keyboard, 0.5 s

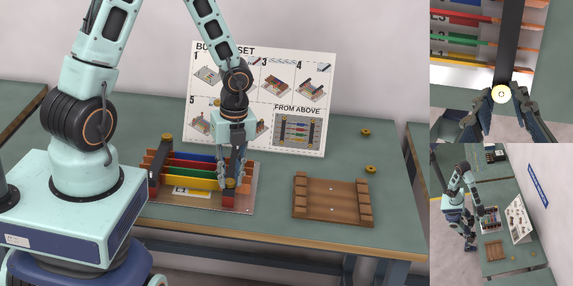R 63 773 1022, 1 100 0, 97 -1 25, 27. Base. Camera 860, 2 55 84, 100 -3 0

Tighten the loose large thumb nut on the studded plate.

> a2 r1 w1 e20 x11
